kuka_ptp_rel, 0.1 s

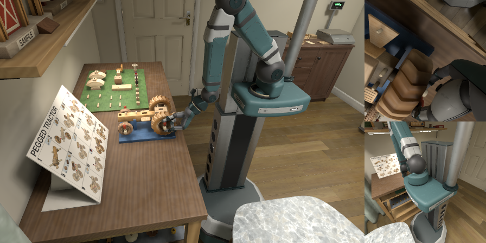R joints 88 35 147 -46 -167, 54 -438 953, -10 -98 -16, 17 14 -98, 11, tips 15 35 125, 21 87 125, 6 34 76. Torso joints 716. Base. Camera 855 -536 1560, -79 17 -59, 18 98 4

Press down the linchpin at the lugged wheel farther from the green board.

GRIP(0.0)
SET_thumb({thumb_x 2.0, thumb_y 9.8, thumb_z -4.9})
SET_index({index_x 0.2, index_y -3.9, index_z 0.0})
